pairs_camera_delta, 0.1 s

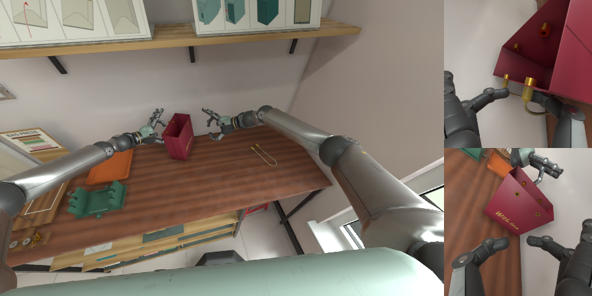R -72 -95 779, -86 15 49, -19 -98 -4, 27, tips 0 -23 129, 23 102 129, 0 21 131, -23 102 129. L -304 -104 810, 58 -36 73, 14 93 35, 26, tips 0 23 129, 23 -102 129, 0 -21 131, -23 -103 129. Base. Camera 721, 0 -65 -76

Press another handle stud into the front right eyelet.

R: position x=-16 y=+2 z=+1 rotation rx=+0.4 ry=+2.0 rz=+2.3 grip=-1 thumb thumb_x=+0 thumb_y=+0 thumb_z=+0 index index_x=+0 index_y=+0 index_z=+0 middle middle_x=+0 middle_y=+0 middle_z=+0 ring ring_x=+0 ring_y=+0 ring_z=+0 | L: position x=+1 y=+3 z=-1 rotation rx=-1.1 ry=+2.4 rz=+1.9 grip=-1 thumb thumb_x=+0 thumb_y=+0 thumb_z=+0 index index_x=+0 index_y=+0 index_z=+0 middle middle_x=+0 middle_y=+0 middle_z=+0 ring ring_x=+0 ring_y=-1 ring_z=+0 | base forward=+0 left=+0 turn_left=+0.0
